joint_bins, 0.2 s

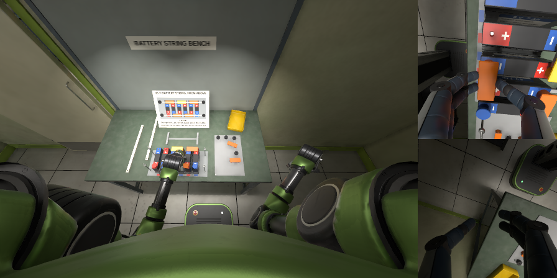R joints 40 -6 113 -16 -71 -155, 372 -502 1051, 0 0 -100, -43 90 0, 40, tips 0 -29 146, 12 27 147, -12 28 147. L joints -12 -20 114 -8 -56 -167, 394 167 985, -2 0 -100, 100 -2 -2, 26, tips 0 22 145, 12 -22 146, -12 -22 147. Torso joints 845. Base. Head 0 60. Camera 99 -1 1834, 50 0 -87, 0 -100 0

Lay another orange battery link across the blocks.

128 128 128 128 128 128 80 128 128 128 128 128 128 128 128 128 128 128 128 128 128 128 24 128 128 128 128 129 128 128 128 128 128 128 128 128 128 128
